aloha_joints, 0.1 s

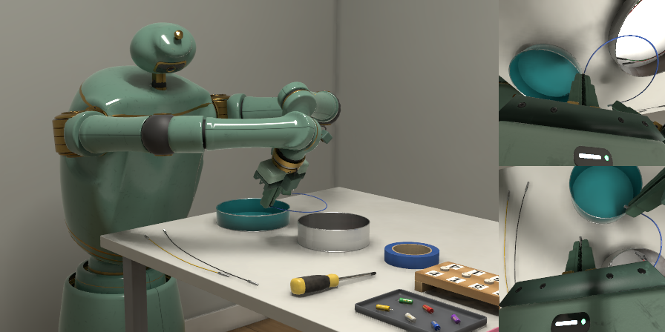R joints 118 7 -95 46 -108 142 -4, 591 -54 95, -55 17 -82, 14 98 11, 4. L joints 116 24 -82 95 138 -114 -22, 553 58 97, -5 -12 -99, 75 -66 5, 4. Torso joints 112. Camera 1760 -1431 524, -65 73 -19, 75 66 -1
[2.032, 0.424, -1.434, 1.667, 2.407, -1.997, -0.376, 0.03, 2.053, 0.115, -1.655, 0.801, -1.876, 2.474, -0.073, 0.03, 0.112]

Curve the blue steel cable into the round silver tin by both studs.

[2.021, 0.395, -1.430, 1.502, 2.391, -2.011, -0.422, 0.00, 1.914, 0.174, -1.328, 0.910, -1.910, 2.245, 0.517, 0.00, 0.112]
